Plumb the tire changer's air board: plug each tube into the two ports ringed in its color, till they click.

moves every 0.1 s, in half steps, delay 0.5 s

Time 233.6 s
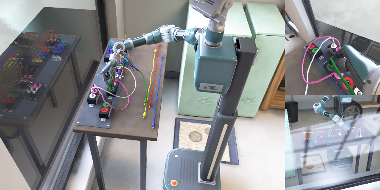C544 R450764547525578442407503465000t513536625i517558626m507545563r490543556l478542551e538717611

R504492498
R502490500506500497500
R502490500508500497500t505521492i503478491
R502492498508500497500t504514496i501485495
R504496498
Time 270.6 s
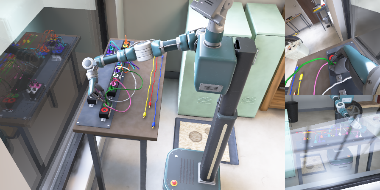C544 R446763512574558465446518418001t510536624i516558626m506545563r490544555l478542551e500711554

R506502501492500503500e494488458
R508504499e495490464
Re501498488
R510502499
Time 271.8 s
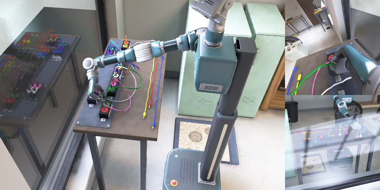C544 R445764513572559463445514417000t505537624i518555626m506545563r490544555l478542551e500709549

hold
R510496499e506512522
R512494497e510518537
R514494499495500494500
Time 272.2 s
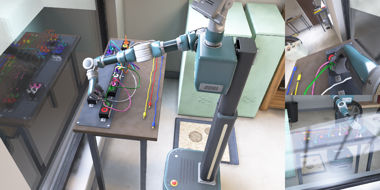C544 R445764513572559463445514417000t502538623i518554625m506545563r490544555l478542551e500709549

R514496497495500494500
hold
hold
hold
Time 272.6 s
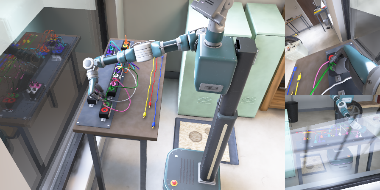C544 R445764512572559463445514417000t501539622i518553625m506545563r490544555l478542551e500709550

R510498499
Rt516512496i501497498
Rt509507498i500503503
Ri500502502
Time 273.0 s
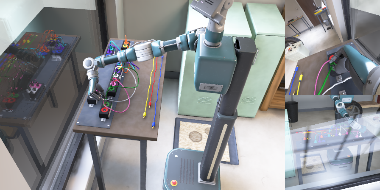C544 R446763512573557462446514417000t498542621i518550624m506545563r490544555l478542551e501711554

hold
hold
hold
hold
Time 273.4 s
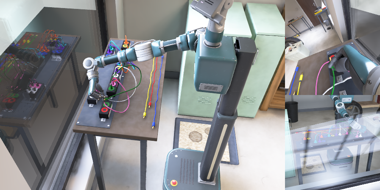C544 R446763512573557462446514417000t508556617i521531614m506546562r490544555l478542551e501711555

Ri500500499
R506500497500504498500
R508498499500512498500
R510498501498514498500t509508497i500500501
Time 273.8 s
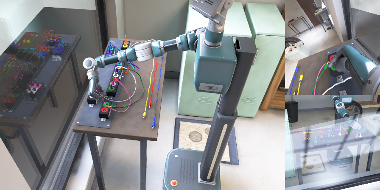C544 R446763512573557462446514417000t509556618i520533616m506546563r490544555l478542551e501711555

R510498501498508498500
hold
R504498496500500500500i500499499
hold
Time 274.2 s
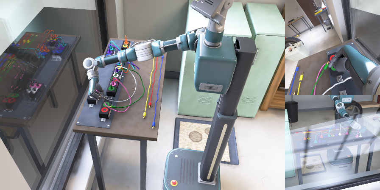C544 R446763512573557462445514418000t509556618i520533615m506546563r490544555l478542551e501712556

hold
hold
R503482494i500500501
R501464492500500500500t508499500i499508504m500498503r500498502l500499501
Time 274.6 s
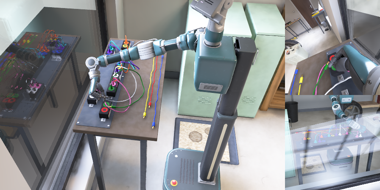C544 R447763512571556458441515420000t509556618i520533616m506546563r490544555l478542551e504716564

R499452492505496508500t506484505i496522508m500497508r500496505l501499503
R501456492508492515500t505474506i495531508m500498510r500499506l501498507
R503464492510486523500t505476506i495529508r500499505l500499505
R503472494512482525500t507480505m500500504
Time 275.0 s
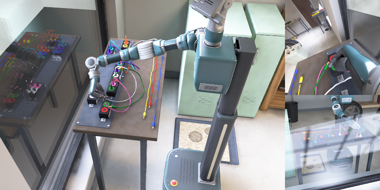C544 R447763512571557458442514420000t509555618i520533616m506546563r490544555l478542551e504716564

R503476494513480527500r500500502l500500502
R505480493511482527500r500500502
R506480495511482529500r500500502
R506482495511480529500r500500502l500500501
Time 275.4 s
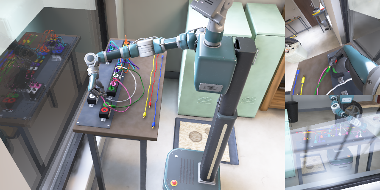C544 R446755511569561462443514419000t508548619i519543619m506543570r490541560l479540554e504713568

R508482495509480529500e500482516
R508484495507480529500r500500501e502482520
R508482495507480529500
R507484493507480529500
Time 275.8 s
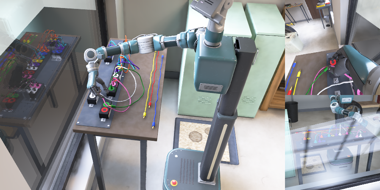C544 R446751511561576476452511413011t515529624i515565625m507543574r490541564l478540558e504710571

R509482491505480530500
R509484493505480530500
R509486493505480530500
R511486491503480530500
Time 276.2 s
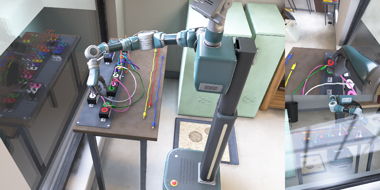C544 R447748511546588488462507408011t515528624i515565625m507543574r490541566l478540559e505706576

R513486489501478530500
R513488491501478530500
R513488489501478530500
R513488489501480530500
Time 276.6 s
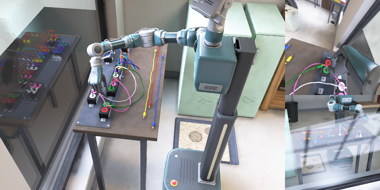C544 R447745511528596497474505403011t515528624i515565625m507543574r490540566l478540559e506705579

R515486489499480530500
R513486489499480528500
R509490491498486518500
hold
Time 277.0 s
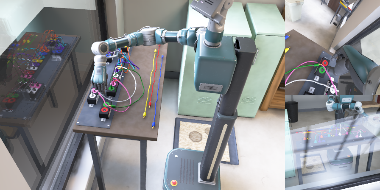C544 R448743509507600501489502401011t515528624i515565625m507543574r490540566l478540559e508705583

hold
hold
R504500498
R508508499500498504500t500503500i500498500
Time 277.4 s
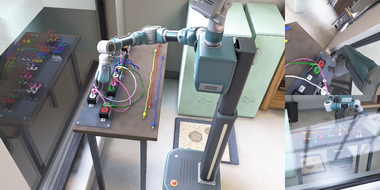C544 R450740507485599500503501400011t515528624i515565625m507543574r490540566l478540559e510705587

R516520502497492514500t500508498i501492498m500500498r500500499l501500499
R520530504494488523500t500503499i500497499m499500500r500499500l501499500e531524533
R523530506491488527500t500498500i500502500m500500501r500500501
R520528504491488527500t500496501i499504501r500500501l500500501
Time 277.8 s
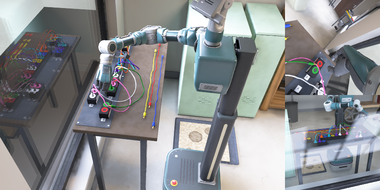C544 R450740507482598499505500400011t515528624i515565625m507543574r490540566l478540559e510706588

R520528504490488525500
R518526504490486525500
R517528504488486525500
R515528505488486525500
